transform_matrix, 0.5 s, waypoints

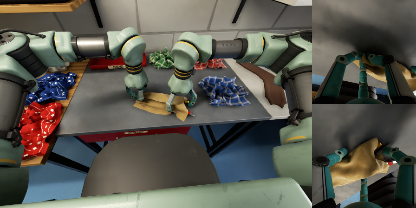R 427 -128 800, -1 -1 -100, -97 -24 1, 95, tips 0 -54 147, 51 30 146, -46 27 147. L 468 43 802, 0 1 -100, 77 -64 0, 1, tips 0 9 143, 8 -3 144, -5 -6 143. Base. Head -5 51. Camera 101 -7 1208, 62 -5 -78, -8 -100 0
right matrix: 0.244 -0.970 -0.013 0.427 -0.970 -0.244 -0.008 -0.128 0.004 0.015 -1.000 0.800; gripper: 0.095; thumb: 0.000 -0.054 0.147; index: 0.051 0.030 0.146; middle: -0.046 0.027 0.147
left matrix: 0.639 0.769 -0.002 0.468 0.769 -0.639 0.006 0.043 0.004 -0.005 -1.000 0.802; gripper: 0.001; thumb: 0.000 0.009 0.143; index: 0.008 -0.003 0.144; middle: -0.005 -0.006 0.143
base: 0.000 0.000 0.000
head: -0.082 0.897

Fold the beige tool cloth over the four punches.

right matrix: 0.246 -0.969 -0.011 0.427 -0.969 -0.246 0.000 -0.138 -0.003 0.011 -1.000 0.800; gripper: 0.097; thumb: 0.000 -0.057 0.147; index: 0.048 0.027 0.147; middle: -0.051 0.029 0.147
left matrix: 0.640 0.769 -0.002 0.468 0.769 -0.640 0.006 0.043 0.003 -0.005 -1.000 0.802; gripper: 0.022; thumb: 0.000 -0.012 0.129; index: -0.019 0.011 0.120; middle: 0.019 0.011 0.121
